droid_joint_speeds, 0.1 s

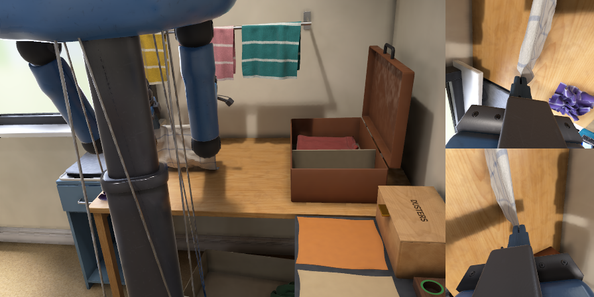R joints 11 -3 127 2 -100 -85, 468 -280 993, 40 -4 -91, 88 -24 40, 2. L joints -31 16 103 -2 -95 -76, 532 -48 993, 37 -17 -91, -88 25 -40, 2. Torso joints 749. Base. Camera -1080 -116 1516, 92 -12 -38, -16 -98 -8

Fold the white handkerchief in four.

[-0.03, -0.31, 0.06, -0.01, 0.25, 0.01, 1.00, -0.02, -0.23, 0.14, 0.03, 0.00, 0.12, 1.00, 0.000, 0.000, 0.000, 0.00]
